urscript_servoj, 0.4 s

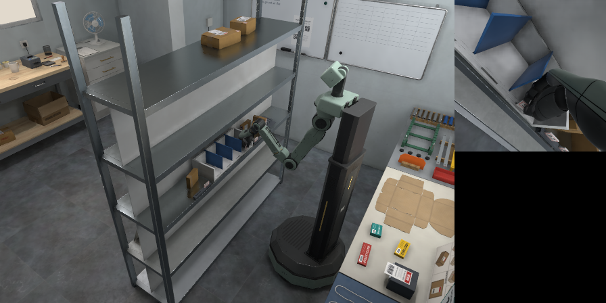R joints -17 17 120 -14 -103 -10, 590 109 48, 0 -27 -96, 96 25 -7, 0, tips 19 48 149, 31 67 150, 9 66 150, -13 51 67. Torso joints 577. Base. Camera -730 1636 1440, 57 -57 -58, -70 -71 1
servoj([-0.2963, 0.2902, 2.0991, -0.2365, -1.7968, -0.1822])
rq_move(255)
set_thumb([0.019, 0.048, 0.149])
set_index([0.031, 0.067, 0.150])
set_middle([0.009, 0.066, 0.150])
set_ring([-0.013, 0.051, 0.067])
set_torso([0.577])
set_base([0.000, 0.000, 0.0000])

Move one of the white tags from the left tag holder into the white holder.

servoj([-0.2957, 0.2990, 2.0799, -0.2357, -1.7862, -0.1798])
set_thumb([0.020, 0.060, 0.145])
set_index([0.030, 0.063, 0.148])
set_middle([0.008, 0.061, 0.148])
